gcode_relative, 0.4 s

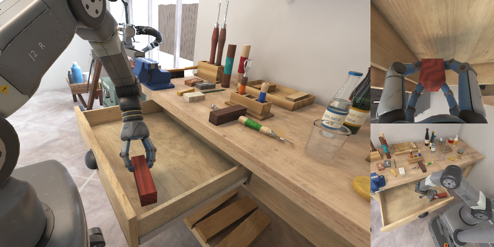R 295 139 807, -14 -57 -81, 55 -72 42, 52, tips 0 -32 122, 33 0 122, 0 33 122, -32 0 123. Camera 132 -266 1177, 54 70 -47, 81 -58 7

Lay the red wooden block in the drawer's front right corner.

G91 G1 X-3.4 Y-1.7 Z-18.7 A0.0 B0.0 C0.0 S36.5
M100 (index) 0.0 -1.0 0.0
M100 (middle) 1.0 0.0 0.0
M100 (ring) 0.0 -1.0 0.2
